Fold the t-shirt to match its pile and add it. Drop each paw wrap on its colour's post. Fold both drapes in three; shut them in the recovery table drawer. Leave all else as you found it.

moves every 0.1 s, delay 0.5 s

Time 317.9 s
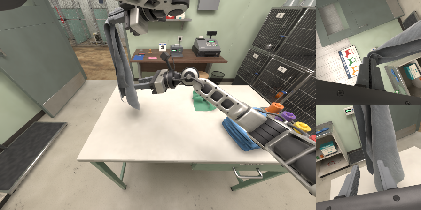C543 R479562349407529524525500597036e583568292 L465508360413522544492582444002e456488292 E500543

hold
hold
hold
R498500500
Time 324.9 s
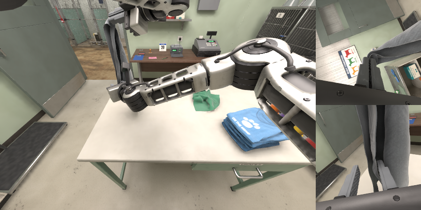C543 R457565354446527580583500556036e553523306 L465508360413522544492582444002e456488292 E500543

hold
R503499497
R506497495
R507497494
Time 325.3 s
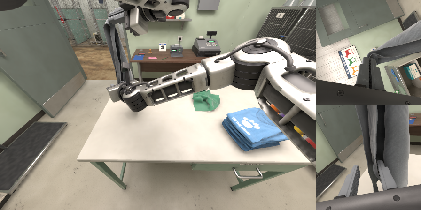C543 R457565354446527580583500556036e553523306 L465508360413522544492582444002e456488292 E500543

R507497494
hold
hold
hold
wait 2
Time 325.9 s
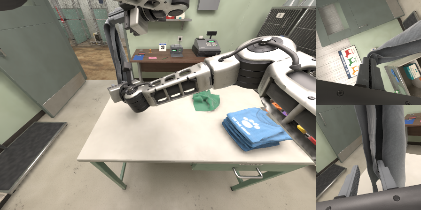C543 R459564352446527580583500556036e555523306 L465508360413522544492582444002e456488292 E500543

hold
hold
hold
R501501500500500500492
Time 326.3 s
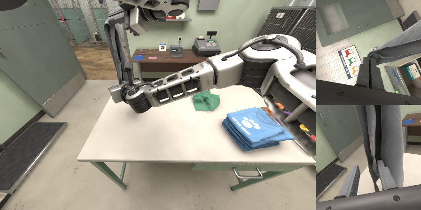C543 R460564351446527580583500556036e556522305 L465508360413522544492582444002e456488292 E500543

R502500501
R503500502500500500492
R504500503
R504500503500500500492
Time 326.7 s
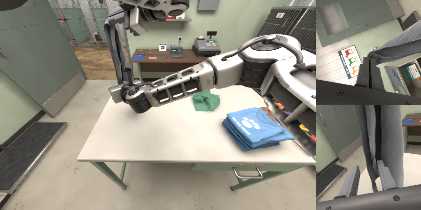C543 R460564351446527580583500556036e556522305 L465508360413522544492582444002e456488292 E500543

R503500502
R501500501500500500495
R500500500
R500500500500500500497
